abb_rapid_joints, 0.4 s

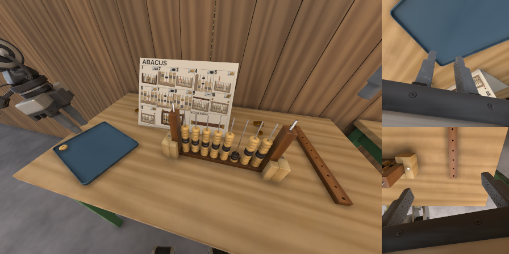R joints 145 70 -116 93 -70 115 -156, 370 -410 287, 0 0 -100, 0 -100 0, 110. L joints 120 73 -114 96 -69 86 -57, 427 364 138, 5 -24 -97, 98 20 0, 30. Torso joints 320. Base. Head 1 41. Camera 124 2 401, 76 1 -66, 2 -100 0
T_ROB_R: MoveAbsJ [144.8,69.7,-115.6,92.9,-70.2,115.2,-156.5], vmax, fine, tool0;
T_ROB_R: g_MoveTo 110.0;
T_ROB_L: MoveAbsJ [120.2,73.4,-114.3,96.4,-69.2,86.0,-57.1], vmax, fine, tool0;
T_ROB_L: g_MoveTo 30.1;
Set_torso [319.5];
Set_base [0.0,0.0,0.0];
Set_head [1.1,40.9];

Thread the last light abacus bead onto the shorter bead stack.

T_ROB_L: MoveAbsJ [114.3,76.6,-114.2,81.6,-71.1,85.7,-71.5], vmax, fine, tool0;
Set_base [-0.1,0.0,0.0];
